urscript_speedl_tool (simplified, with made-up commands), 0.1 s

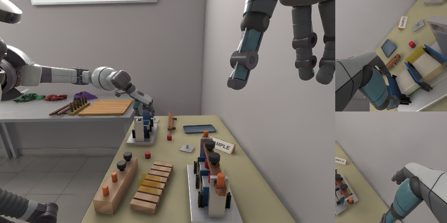R 153 31 247, 0 100 0, 93 0 37, 119, tips 21 -14 152, 30 130 154, 6 130 155. L -141 370 1012, 1 97 25, -100 0 5, 40, tips 20 -17 153, 21 -98 155, 9 -56 78. Base. Camera 461, -1 32 95, 100 2 0

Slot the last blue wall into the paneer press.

right: speedl(in_tool([0.000, 0.000, 0.000, 0.00, 0.00, 0.00]), a=5)
right: rq_move(0)
right: set_thumb([0.000, 0.000, 0.000])
right: set_index([0.000, 0.000, 0.000])
right: set_middle([0.000, 0.000, 0.000])
left: speedl(in_tool([0.003, 0.000, 0.008, 0.00, 0.00, 0.00]), a=5)
left: rq_move(201)
left: set_thumb([0.000, 0.100, 0.020])
left: set_index([-0.010, -0.100, 0.020])
left: set_middle([0.000, 0.000, 0.000])
set_base([0.000, 0.000, 0.00])
